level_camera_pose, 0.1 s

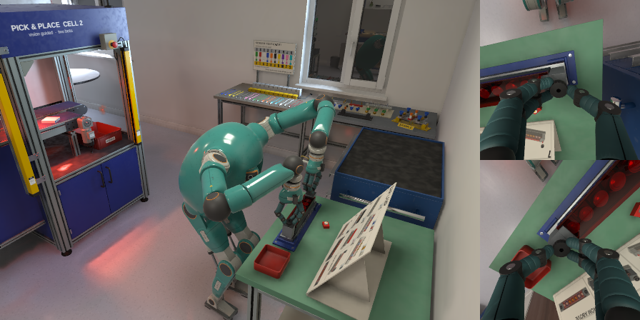R 196 768 989, 2 100 0, 96 -2 26, 18, tips 0 -17 145, 12 17 146, -12 18 146. L 329 771 1218, 1 100 -1, 69 0 73, 19, tips 0 18 145, 12 -18 146, -12 -17 146. Base. Camera 874, 1 46 89, 100 -1 0
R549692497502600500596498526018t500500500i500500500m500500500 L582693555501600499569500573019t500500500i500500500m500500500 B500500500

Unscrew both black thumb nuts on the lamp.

R549692497502600500599498517019t500499500i500502500m500501500 L582693555500600499576500565019t500501500i500499500m500499500
